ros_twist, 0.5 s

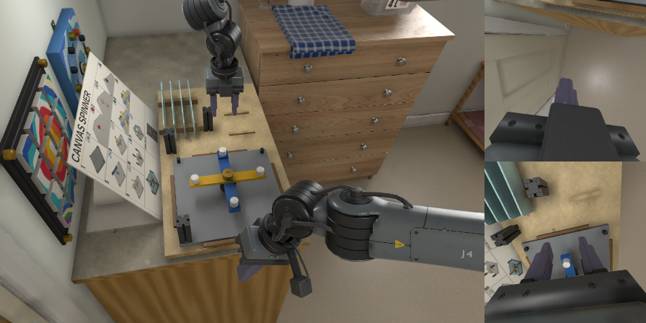R 259 -212 974, 0 0 -100, -100 5 0, 45. L 294 250 966, 37 -1 -93, -93 0 -37, 0. Base. Camera 373 506 1572, -16 -65 -74, -98 19 4

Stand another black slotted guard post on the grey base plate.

right_twist: {linear: {x: 0.061, y: -0.170, z: -0.037}, angular: {x: 0.00, y: 0.00, z: -0.04}}
right_gripper: {position: 0.045}
left_twist: {linear: {x: 0.000, y: 0.000, z: 0.000}, angular: {x: 0.00, y: 0.00, z: 0.00}}
left_gripper: {position: 0.000}
cmd_vel: {linear: {x: 0.000, y: 0.000}, angular: {z: 0.000}}
